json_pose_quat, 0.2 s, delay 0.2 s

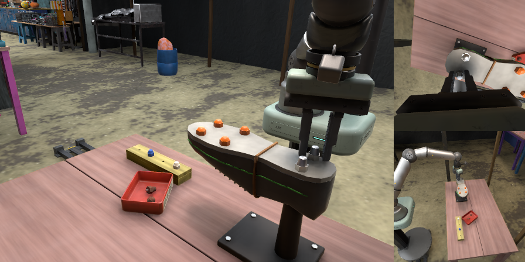R 603 242 215, 0 0 -100, 37 -93 0, 24. Base. Camera 1050 372 430, -71 -59 -40, -64 77 2
{"arm": {"position": [0.603, 0.242, 0.215], "rotation": [0.001, -0.982, -0.188, -0.002], "gripper": 0.024}, "base": [0.000, 0.000, 0.000]}

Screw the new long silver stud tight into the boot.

{"arm": {"position": [0.602, 0.242, 0.215], "rotation": [0.001, -0.979, -0.205, -0.002], "gripper": 0.027}}
